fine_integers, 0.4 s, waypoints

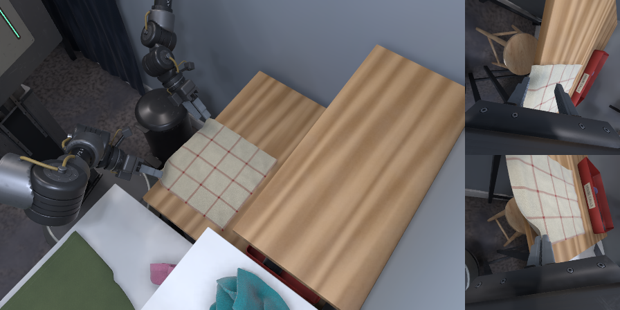R 425 47 834, 70 31 -65, 71 -14 69, 2. L 447 279 841, 68 -13 -72, 71 -14 69, 51. Base. Camera 857 -269 1842, -23 41 -88, 90 44 -3
42471,4678,83371,18518,18372,11290,187,44693,27922,84123,19101,15772,6314,5051,0,0,0

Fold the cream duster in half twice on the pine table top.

42485,4674,83361,18520,18371,11287,289,44454,27885,84024,19090,15733,6335,5051,-8,0,1
